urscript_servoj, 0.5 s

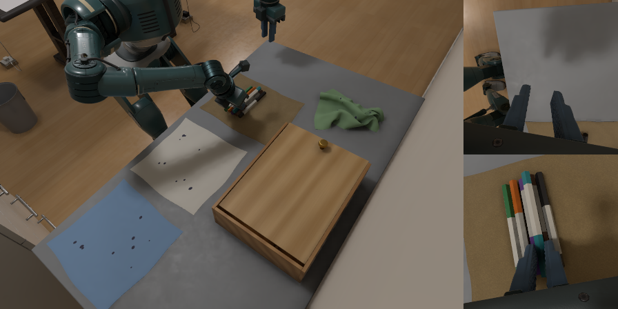R joints 101 34 -111 99 -67 50 -34, 468 -44 33, 1 47 -88, 100 -3 0, 12. L joints 113 57 -105 119 -77 88 134, 389 231 104, 0 1 -100, 96 -27 -1, 28. Torso joints 257. Base. Camera 933 -595 739, -41 43 -80, 78 62 -6
servoj([1.7621, 0.5989, -1.9355, 1.7290, -1.1729, 0.8728, -0.5913]) # right
rq_move(226) # right
servoj([1.9733, 0.9956, -1.8413, 2.0744, -1.3480, 1.5381, 2.3409]) # left
rq_move(189) # left
set_torso([0.257])
set_base([0.000, 0.000, 0.0000])

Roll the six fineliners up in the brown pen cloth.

rq_move(192) # right
servoj([1.9733, 0.9959, -1.8410, 2.0740, -1.3478, 1.5384, 2.3398]) # left
